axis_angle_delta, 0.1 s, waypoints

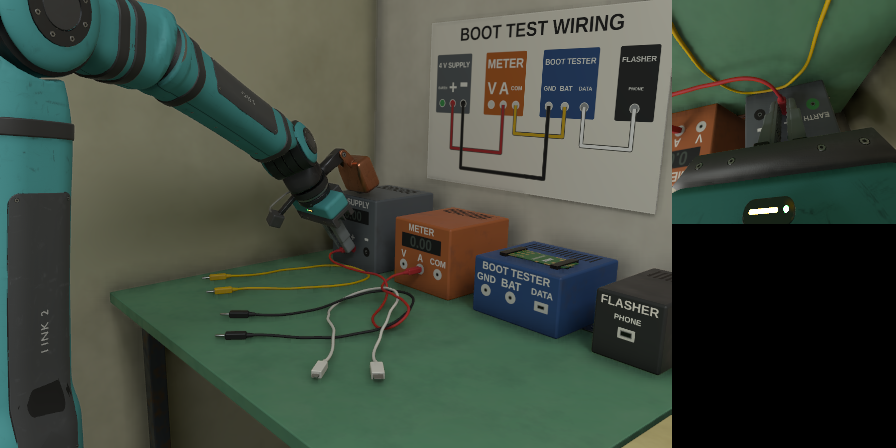R 597 443 51, 54 16 -83, -27 96 1, 9. Camera 153 -617 344, 37 91 -22, 93 -37 0

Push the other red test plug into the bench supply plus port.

position: 1.1 0.3 0.0; rotation: -0.15 -0.94 -0.30 0.7; gripper: 0.0
